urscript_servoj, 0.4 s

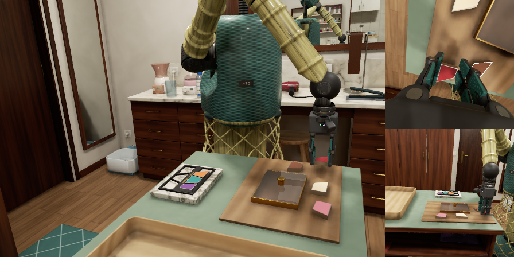R joints 130 -12 39 103 -39 -36 88, 609 220 55, 0 0 -100, -34 -94 0, 37. Torso joints 606. Base. Camera 1571 -104 464, -95 -8 -29, -6 100 -7
servoj([2.2695, -0.2139, 0.6890, 1.7925, -0.6727, -0.6202, 1.5358])
rq_move(170)
set_torso([0.606])
set_base([0.000, 0.000, 0.0000])

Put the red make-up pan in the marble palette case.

servoj([2.2947, -0.0703, 0.7567, 1.8647, -0.7915, -0.7118, 1.2550])
rq_move(205)
set_base([0.000, 0.000, 0.0002])
